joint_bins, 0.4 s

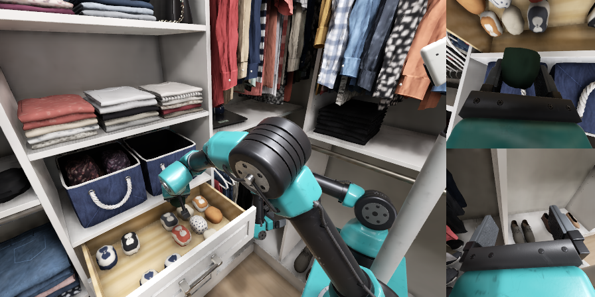R joints 0 80 114 -58 96 5, 404 -289 660, -48 -87 -7, -85 44 30, 94. L joints -7 25 104 -1 23 -33, 660 219 1047, 47 -35 -81, 59 81 -1, 56. Camera 133 618 1572, 53 -72 -45, -80 -60 0

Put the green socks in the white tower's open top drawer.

128 128 128 128 128 128 255 164 140 104 174 142 51 140
